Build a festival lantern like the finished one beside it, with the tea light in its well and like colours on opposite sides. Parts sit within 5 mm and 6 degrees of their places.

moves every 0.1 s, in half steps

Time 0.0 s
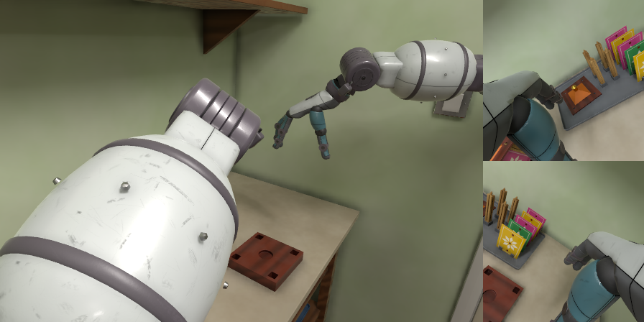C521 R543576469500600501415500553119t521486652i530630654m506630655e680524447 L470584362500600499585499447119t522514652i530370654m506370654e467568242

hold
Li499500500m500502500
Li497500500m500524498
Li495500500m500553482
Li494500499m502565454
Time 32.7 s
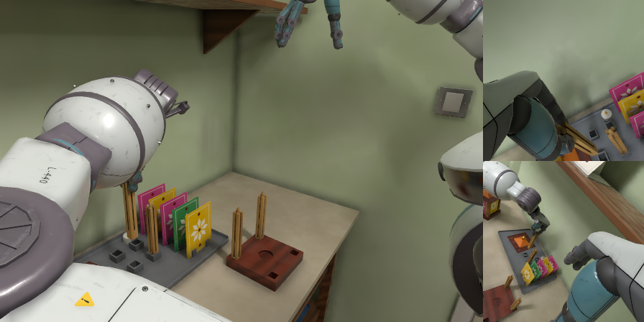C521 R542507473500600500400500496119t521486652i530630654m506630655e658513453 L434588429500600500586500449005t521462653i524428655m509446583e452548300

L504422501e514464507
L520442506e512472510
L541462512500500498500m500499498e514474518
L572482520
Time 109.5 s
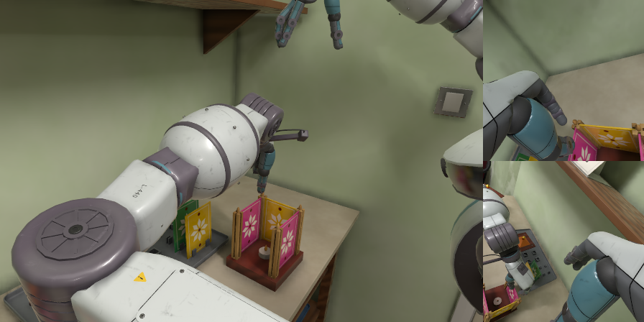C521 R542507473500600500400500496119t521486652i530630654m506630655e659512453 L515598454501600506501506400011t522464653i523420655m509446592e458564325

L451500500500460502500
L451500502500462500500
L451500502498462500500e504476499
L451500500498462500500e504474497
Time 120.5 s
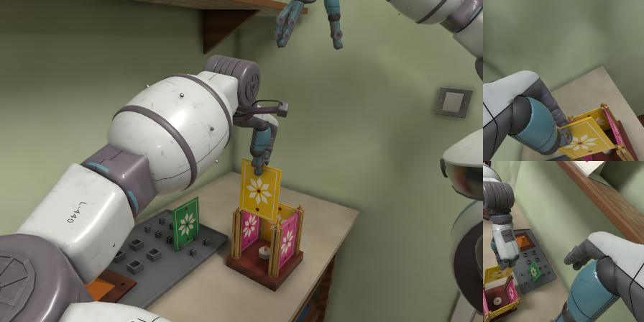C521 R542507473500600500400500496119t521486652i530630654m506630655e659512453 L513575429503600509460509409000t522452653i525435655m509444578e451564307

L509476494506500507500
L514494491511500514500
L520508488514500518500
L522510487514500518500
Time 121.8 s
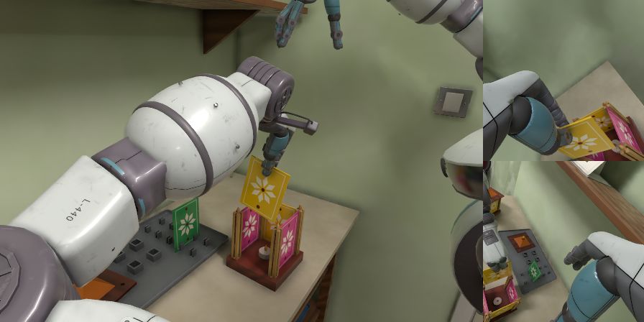C521 R542507473500600500400500496119t521486652i530630654m506630655e659512453 L518576427486597522457514411000t522452653i525435655m509444578e450559303

L500514500
L500512500
L502510500
L504508497498502498500
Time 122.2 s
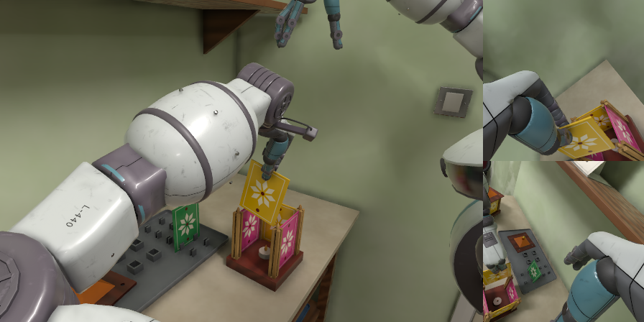C521 R541507473500600500400500496119t521486652i530630654m506630655e659512453 L518578427486597522457514411000t522452653i525435655m509444578e450560303

L501506496497502496500
L493504497497500495500
L489502498494500493500
L490502500494500491500
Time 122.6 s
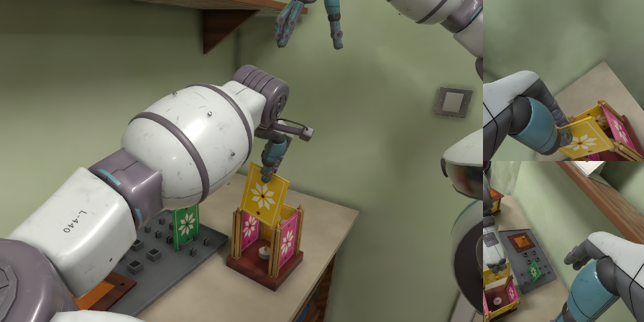C521 R542507473500600500400500496119t521486652i530630654m506630655e659512453 L517579426490598519457513411000t522452653i525435655m509444578e450562302

L495504503492500489500e501502504
L495506505492500489500
L493504506494500491500
L491506506494500491500
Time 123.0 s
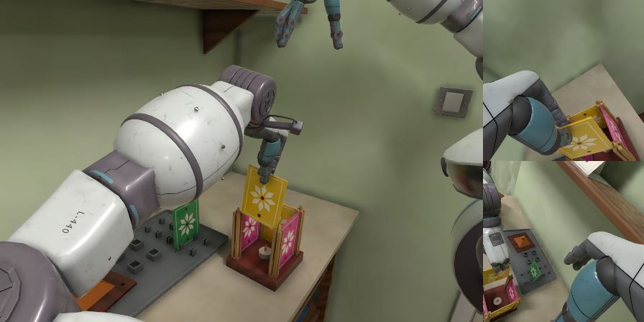C521 R542507473500600500400500496119t521486652i530630654m506630655e659512453 L516580426497599514458511410000t522452653i525435655m509444578e450563303

L489504508494500491500
L489504508494500493500
L489504508
L491504506498500498500
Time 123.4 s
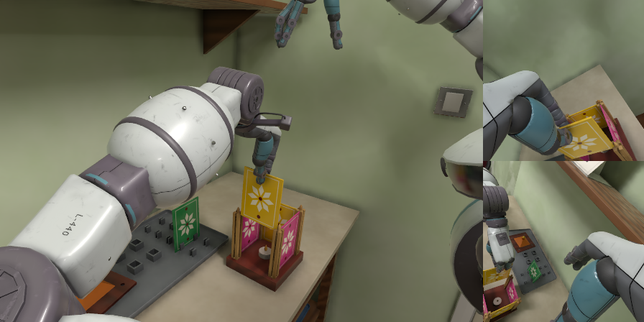C521 R541507473500600500400500496119t521486652i530630654m506630655e659512453 L514581428502599511458510410000t522452653i525435655m509444578e450565304

L491502506498500498500
L491502508
L498504509500500498500
L502506508
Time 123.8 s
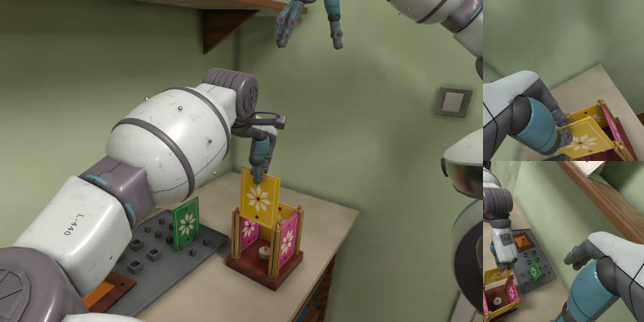C521 R541507473500600500400500496119t521486652i530630654m506630655e659512453 L513582429503600509458510410000t522452653i525435655m509444578e450566306

L501508504
L498510498
hold
L500502498
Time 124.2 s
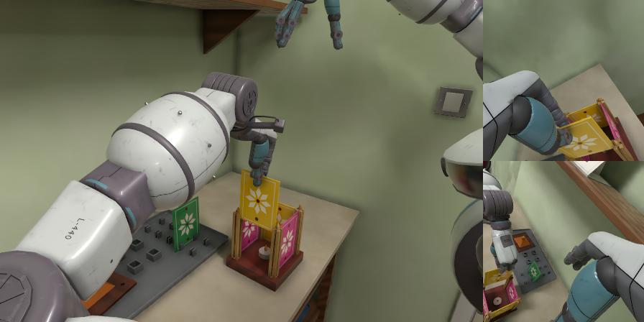C521 R542507473500600500400500496119t521486652i530630654m506630655e659512453 L513583430503599510458510410000t522452653i525435655m509444578e450568305

hold
hold
L500520500
L500542500
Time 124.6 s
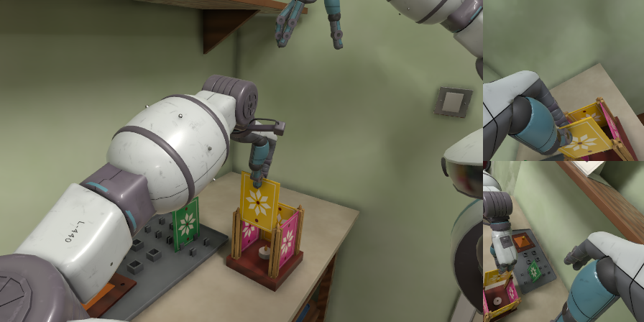C521 R542507473500600500400500496119t521486652i530630654m506630655e659512453 L513585430503599510458510410000t522452653i525435655m509444578e450568305

L500564500e494530491
L498572500e494532489
L498580500498500500500e494538489
L500578500
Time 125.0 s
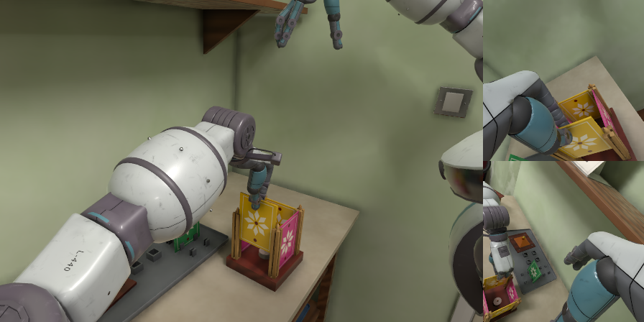C521 R541507473500600500400500496119t521486652i530630654m506630655e658513453 L513601430503600509458509410000t522452653i525435655m509444578e449575304

L500572500
L500562498
L500546498
L500532500
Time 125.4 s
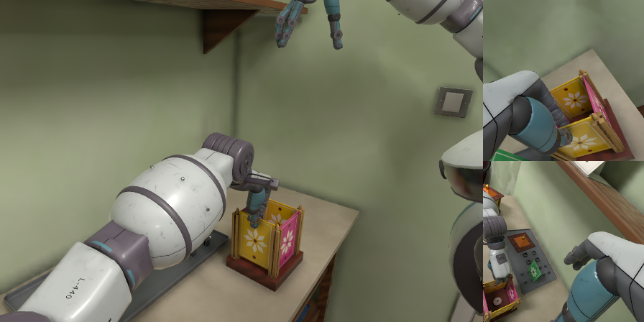C521 R541507473500600500400500496119t521486652i530630654m506630655e658512453 L513612429503600509458509410000t522452653i525435655m509444578e448583302

L500520502
L500514500
L500508500
Le500492498
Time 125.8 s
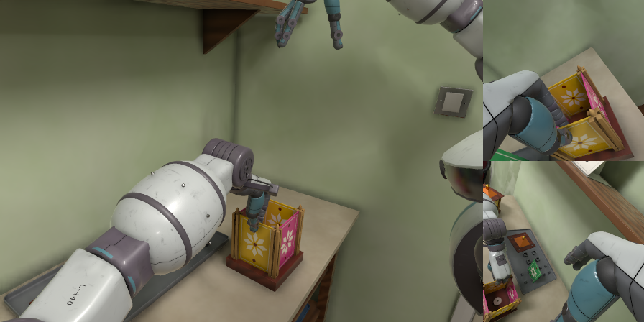C521 R542507473500600500400500496119t521486652i530630654m506630655e658512453 L513615430503600509458509410000t522452653i525435655m509444578e448585302

hold
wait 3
Lt502494498i501506498
Lt499500500i500501500
Lt500501500i500499500
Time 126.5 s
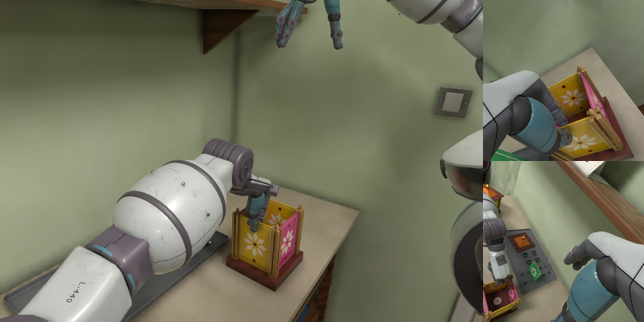C521 R542507473500600500400500496119t521486652i530630654m506630655e659512453 L513615429503600509458509410000t521453653i525433656m509444578e448584302

hold
Lt501501500i500499500
L500500500i500499500
Lt500505500i499495499m500500501
Lt500509500i499489499m500501506
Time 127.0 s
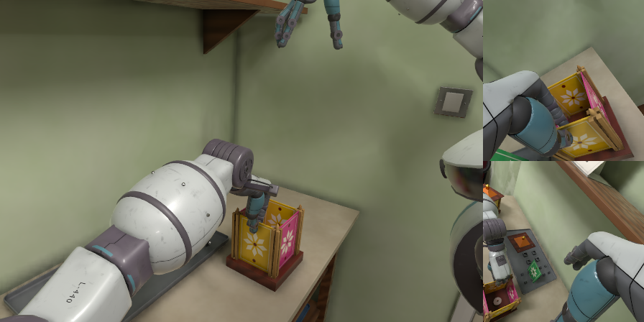C521 R541507473500600500400500496119t521486652i530630654m506630655e659512453 L513616429503600509458509410000t522455653i525431655m509444578e448584302

Lt500511500i498487500
Lt500511500i498488500m500501509
Lt500511500i499490500m500499505
Lt500510500i499491500m500498504
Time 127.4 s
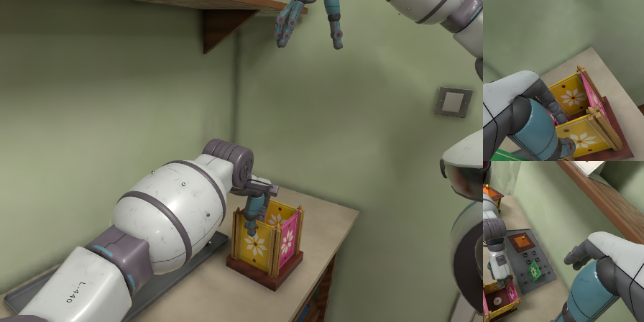C521 R542507473500600500400500496119t521486652i530630654m506630655e659512453 L513615429503600509458509410018t521469653i523416655m509445588e448584302

Lt500506500m500500503
Lt500502500m500500502
Lm500501502
hold
Lm500501502
hold
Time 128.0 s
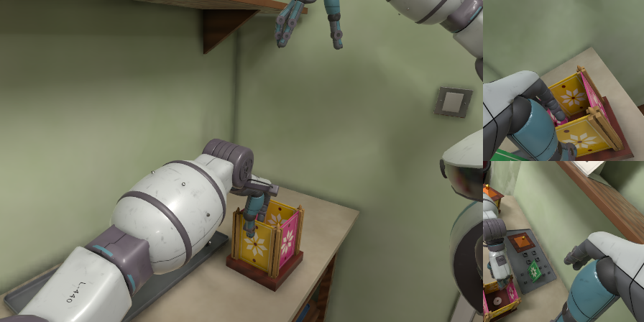C521 R542507473500600500400500496119t521486652i530630654m506630655e659512453 L513615429503600509458509410026t521474653i522410655m509445592e448584302

L500488500
L500466500
L500444500
L498434498
